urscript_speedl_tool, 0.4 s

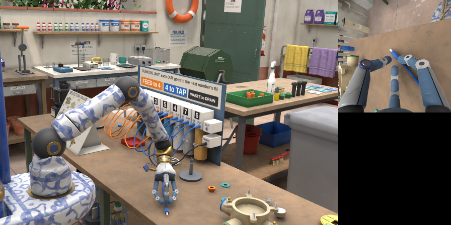R 14 703 1294, 8 64 -76, -6 77 64, 18, tips 0 -17 147, 15 8 146, -14 9 146. Base. Camera 741, 1 26 97, 100 -4 0

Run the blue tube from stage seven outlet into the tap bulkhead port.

speedl(in_tool([0.003, 0.023, 0.042, 0.00, 0.01, 0.01]), a=5)
rq_move(223)
set_thumb([0.000, 0.000, 0.000])
set_index([0.000, 0.000, 0.000])
set_middle([0.000, 0.000, 0.000])
set_base([0.000, 0.000, 0.000])
